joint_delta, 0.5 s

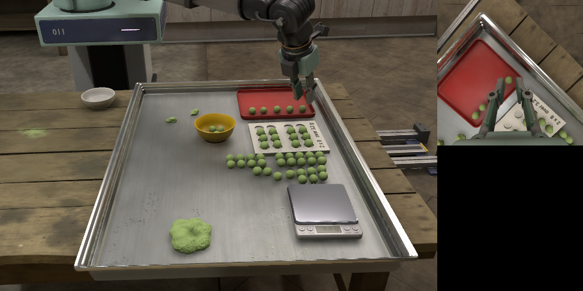R joints -48 87 121 121 21 -87 -89, 465 575 57, -25 25 -94, 70 71 0, 22. Torso joints 253. Camera 1375 340 494, -85 3 -53, 4 100 -2

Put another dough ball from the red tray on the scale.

R497492498498504514504500
